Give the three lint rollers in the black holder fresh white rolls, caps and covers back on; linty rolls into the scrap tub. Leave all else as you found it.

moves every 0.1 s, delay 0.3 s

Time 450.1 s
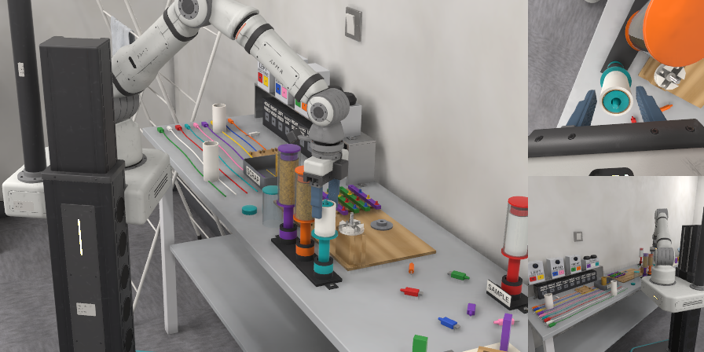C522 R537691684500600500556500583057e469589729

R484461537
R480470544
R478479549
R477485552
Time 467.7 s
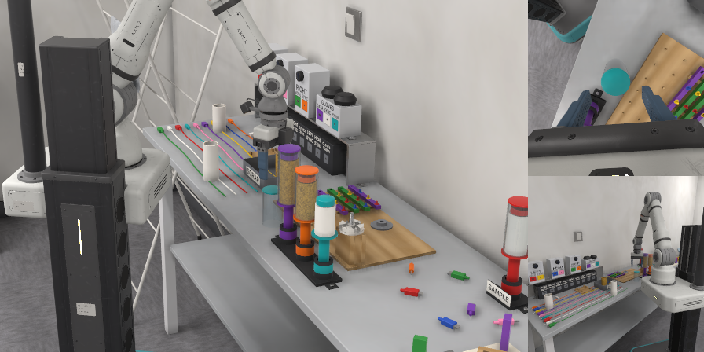C522 R509699757500600500556500583073e453567765

R500509500
R500519500
R500526500
R500530500
R500528500
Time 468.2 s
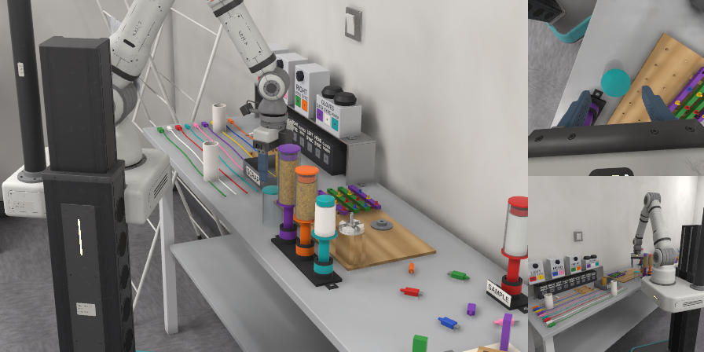C522 R509701757500600500556500583073e454568765

R499522500
R499514500500500500478
R500507500
R500503500
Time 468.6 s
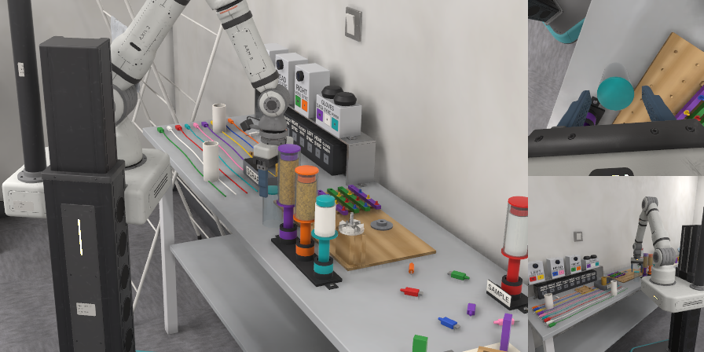C522 R509712757500600500556500583073e463573763

hold
R500500500
R500500500500500500497
hold
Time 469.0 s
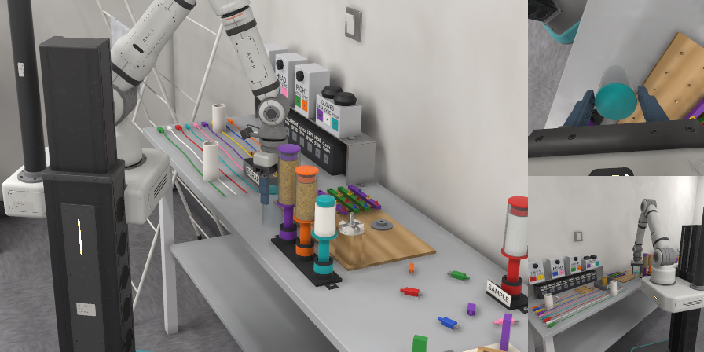C522 R509716757500600500556500583057e466575763

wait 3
R500495500
R500488500
R500478500
R500472500
R501474500
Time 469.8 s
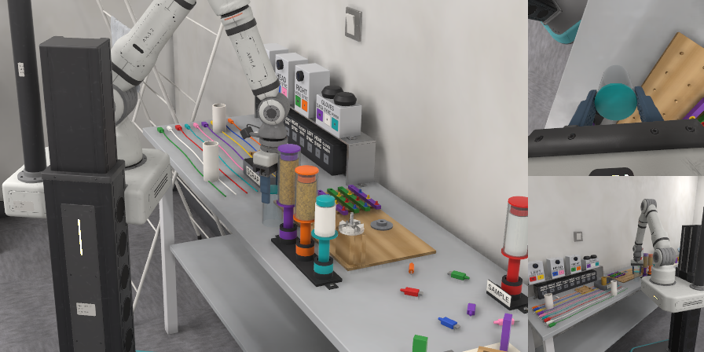C522 R509715757500600500556500583052e466575763

R500481500
R500491500
hold
R500500500
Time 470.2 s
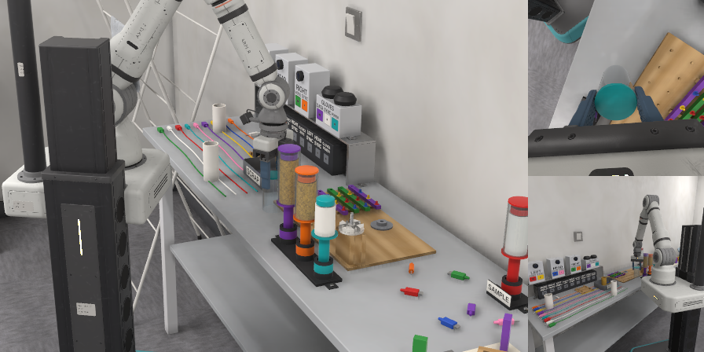C522 R509705757500600500556500583052e458570764

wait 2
R500493500
R500485500
R501470500
R500458500
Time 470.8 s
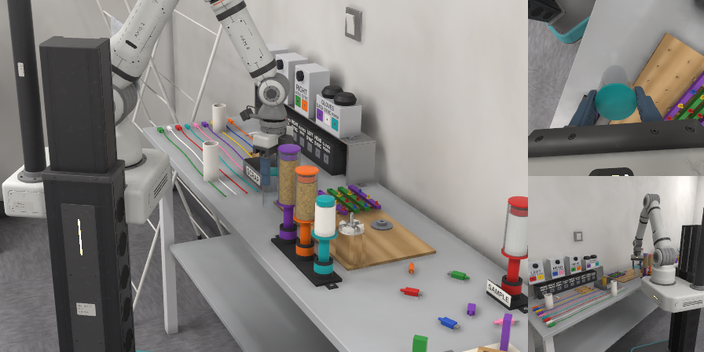C522 R509704757500600500556500583052e456569764

R501447499
R501443498
R503441495
R504442492
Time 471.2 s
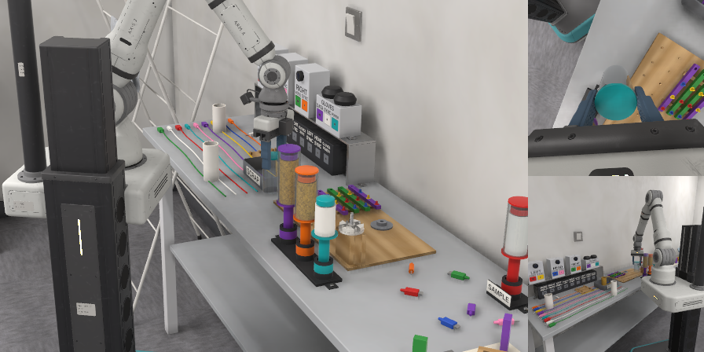C522 R509691757500600500556500583052e448565765

R506443485
R508446479
R511451470
R514459462
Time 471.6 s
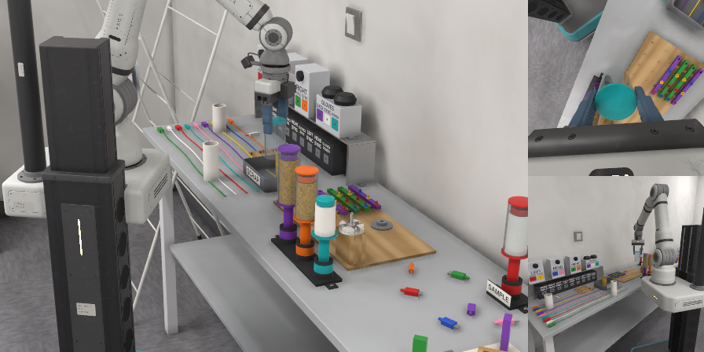C522 R510670755500600500556500583052e434560767

R518470454500500500500
R520481449
R521492446
R520501444
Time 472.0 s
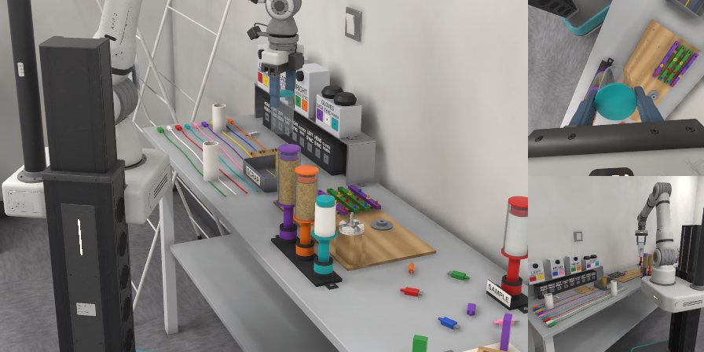C522 R514650744500600500556500583052e430559766

R520508444
R521511444
R520514445
R520517446
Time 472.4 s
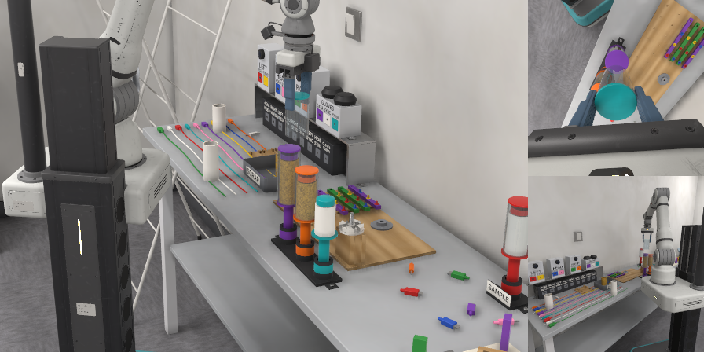C522 R522645723500600500556500583052e440562758

R519521448
R518525452
R514530462
R510531474
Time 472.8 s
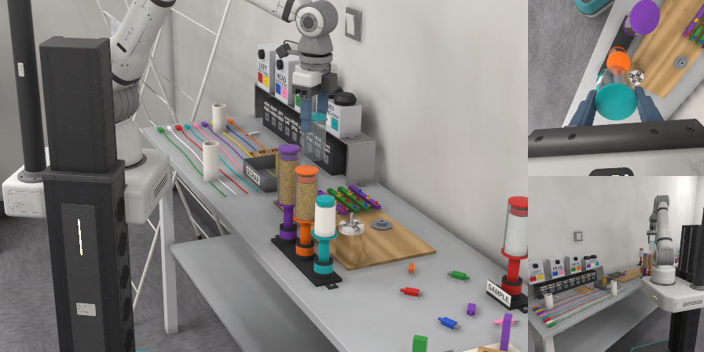C522 R531651699499600500556500583052e452571745

R506527487
R503520496
R500515500
R499514501
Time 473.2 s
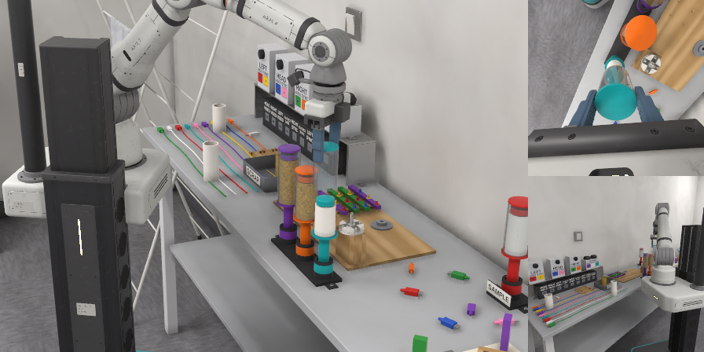C522 R536661685499600500556500583052e462580735

R499513501
R500512500
hold
R500502500
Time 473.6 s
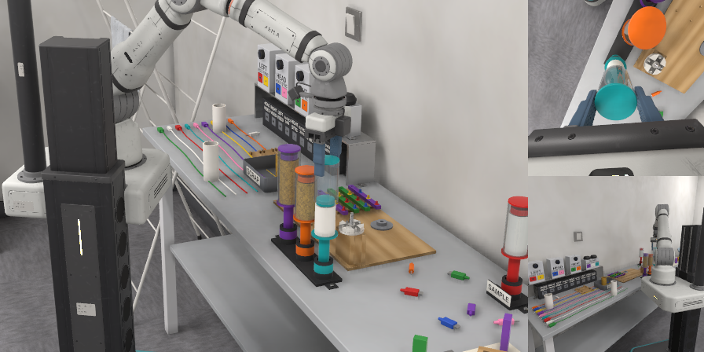C522 R537669684500600500556500583052e463583733

hold
hold
hold
R500506500
R500513500
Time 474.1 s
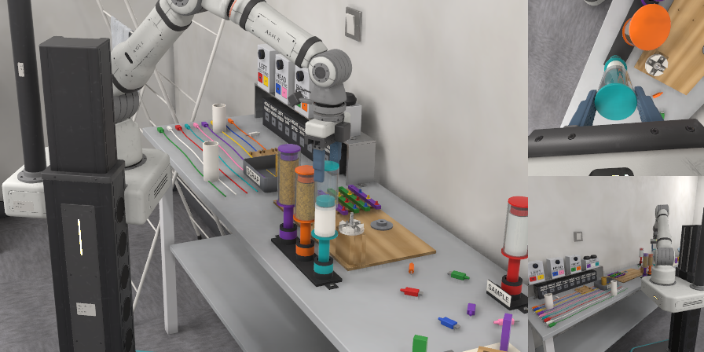C522 R537672684500600500556500583052e464583733

R500522501
R500526501
R500527501
R500524500
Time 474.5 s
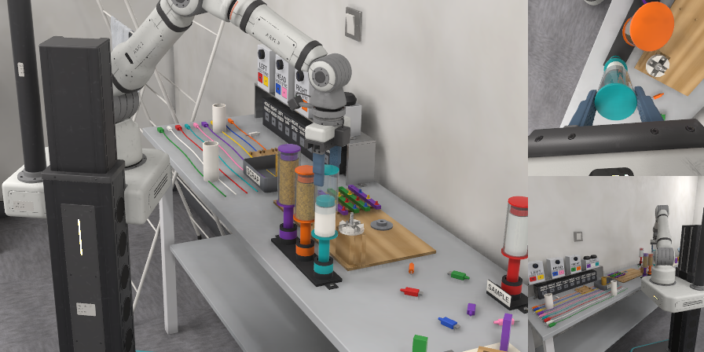C522 R537674684500600500556500583052e465584732

R500518500
R500512500500500500514
R500506500
hold
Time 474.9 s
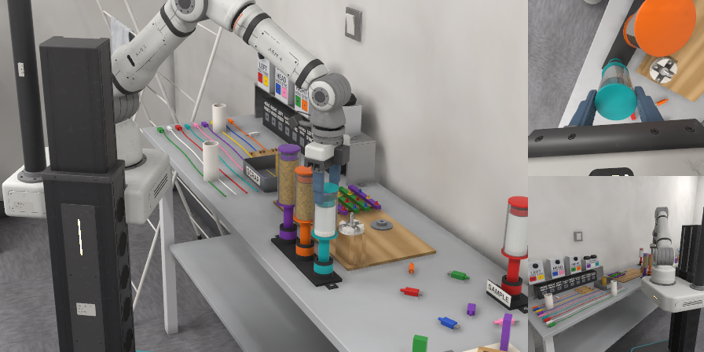C522 R537685684500600500556500583052e467587731

hold
hold
hold
R500493500
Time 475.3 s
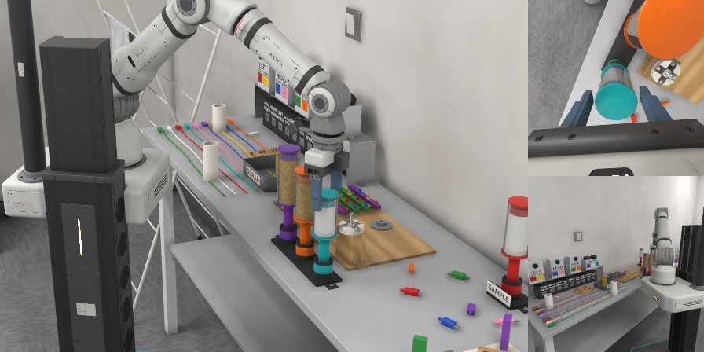C522 R537688684500600500556500583066e468588730

R500485500500500500507
R499471502500499499500
R497461507500498500500
R491458520500497500500
R484464533500496500500
R479475542500495500500
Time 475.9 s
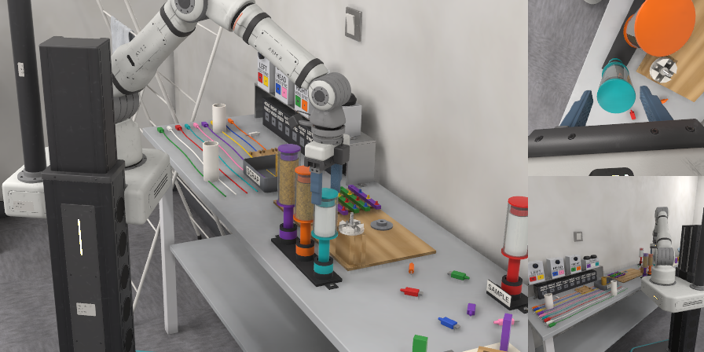C522 R537682684500600500556500583072e466586731

R479484542500495500500
R484493533
R490497521501498500500
R495499510
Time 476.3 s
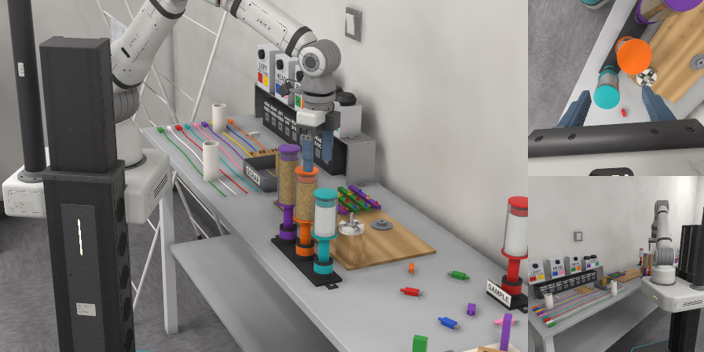C522 R531668695501600500552500586073e457575740

hold
hold
hold
R501504500
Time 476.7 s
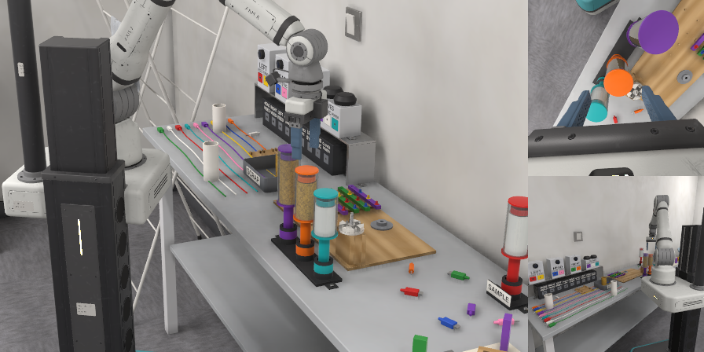C522 R526666705501600500549499587073e452570746

R502509501
R502519501
R502526501
R501530501
R501528501
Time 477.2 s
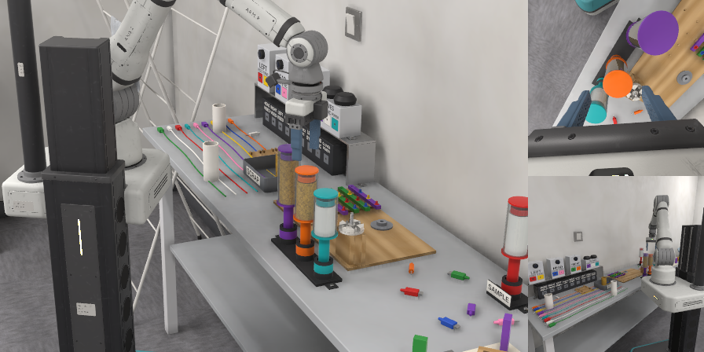C522 R527668705501600500549499587073e453571746

R500522501
R500514500499500500477
R500507500
R500503500
